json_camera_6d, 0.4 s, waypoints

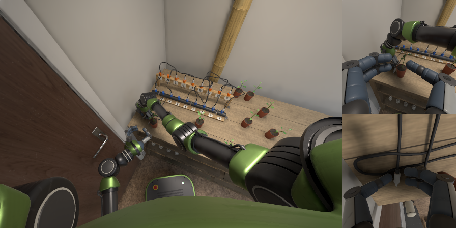R -190 20 969, 2 61 79, 89 34 -29, 23, tips 0 -22 132, 12 18 130, -12 18 131. L -161 71 693, 13 -75 65, 99 11 -7, 27, tips 0 22 129, 12 -22 130, -12 -22 131. Base. Camera 1709, 0 -51 -86
{"right": {"position": [-0.190, 0.020, 0.969], "rotation": [0.452, -0.713, 0.537, 0.892, 0.345, -0.293], "gripper": 0.023, "thumb": [0.000, -0.022, 0.132], "index": [0.012, 0.018, 0.130], "middle": [-0.012, 0.018, 0.131]}, "left": {"position": [-0.161, 0.071, 0.693], "rotation": [0.024, -0.651, -0.759, 0.991, 0.113, -0.066], "gripper": 0.027, "thumb": [0.000, 0.022, 0.129], "index": [0.012, -0.022, 0.130], "middle": [-0.012, -0.022, 0.131]}, "base": [0.000, 0.000, 0.000]}

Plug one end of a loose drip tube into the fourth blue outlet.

{"right": {"position": [-0.188, 0.023, 0.982], "rotation": [0.488, -0.694, 0.529, 0.872, 0.369, -0.321], "gripper": 0.027, "thumb": [0.000, -0.025, 0.133], "index": [0.012, 0.018, 0.130], "middle": [-0.012, 0.018, 0.131]}, "left": {"position": [-0.161, 0.071, 0.693], "rotation": [0.024, -0.651, -0.758, 0.991, 0.113, -0.066], "gripper": 0.027, "thumb": [0.000, 0.022, 0.130], "index": [0.012, -0.022, 0.130], "middle": [-0.012, -0.021, 0.131]}, "base": [0.000, 0.000, 0.001]}
